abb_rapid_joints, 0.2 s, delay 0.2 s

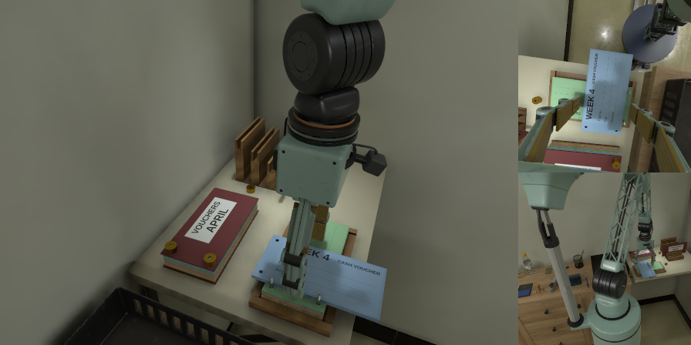R joints 35 38 130 0 12 145, 504 -332 70, 0 0 -100, -1 100 0, 121. Torso joints 143. Camera 423 61 510, 33 -76 -57, -92 -40 1
MoveAbsJ [35.0,37.7,129.9,0.0,12.3,144.7], vmax, fine, tool0;
g_MoveTo 121.0;
Set_torso [142.7];

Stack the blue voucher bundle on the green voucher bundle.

MoveAbsJ [34.9,38.9,129.9,0.1,11.0,144.1], vmax, fine, tool0;
g_MoveTo 99.0;
